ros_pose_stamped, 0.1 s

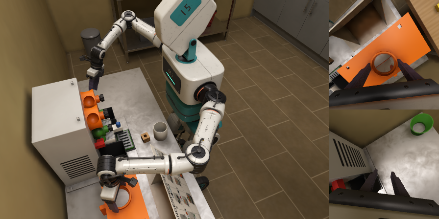R 522 -325 219, 34 5 -94, -58 -77 -25, 50. L 554 391 262, 0 0 -100, 53 85 0, 97. Base. Camera 522 778 1190, -27 -60 -75, -92 40 0
right_pose: {position: {x: 0.5216, y: -0.3254, z: 0.2192}, orientation: {x: -0.928, y: 0.329, z: -0.155, w: 0.081}}
right_gripper: {position: 0.0497}
left_pose: {position: {x: 0.5541, y: 0.3915, z: 0.2617}, orientation: {x: -0.277, y: -0.961, z: -0.001, w: 0.003}}
left_gripper: {position: 0.0970}
base: {forward: 0.0000, left: 0.0000, turn_left: 0.000}

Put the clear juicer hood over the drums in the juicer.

right_pose: {position: {x: 0.5216, y: -0.3255, z: 0.2192}, orientation: {x: -0.928, y: 0.329, z: -0.155, w: 0.081}}
left_pose: {position: {x: 0.5618, y: 0.3875, z: 0.2967}, orientation: {x: -0.290, y: -0.957, z: -0.001, w: 0.001}}
left_gripper: {position: 0.0869}
base: {forward: -0.0001, left: 0.0000, turn_left: 0.000}
